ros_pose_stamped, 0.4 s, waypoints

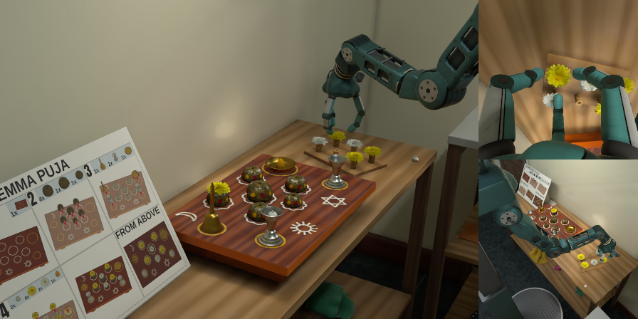R 534 -203 70, 0 0 -100, -76 64 0, 53, tips 0 -35 153, 30 17 152, -30 17 153. Base. Camera -166 1531 763, 46 -79 -40, -86 -51 3
pose: {position: {x: 0.5345, y: -0.2028, z: 0.0699}, orientation: {x: 0.422, y: -0.907, z: 0.001, w: 0.001}}
gripper: {position: 0.0530}
thumb: {thumb_x: 0.0000, thumb_y: -0.0350, thumb_z: 0.1528}
index: {index_x: 0.0299, index_y: 0.0173, index_z: 0.1525}
middle: {middle_x: -0.0302, middle_y: 0.0174, middle_z: 0.1527}
base: {forward: 0.0000, left: 0.0000, turn_left: 0.000}

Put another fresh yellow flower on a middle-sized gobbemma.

pose: {position: {x: 0.5340, y: -0.2027, z: 0.0488}, orientation: {x: 0.422, y: -0.907, z: 0.001, w: 0.002}}
gripper: {position: 0.0386}
thumb: {thumb_x: 0.0000, thumb_y: -0.0256, thumb_z: 0.1528}
index: {index_x: 0.0244, index_y: 0.0144, index_z: 0.1524}
middle: {middle_x: -0.0229, middle_y: 0.0131, middle_z: 0.1527}
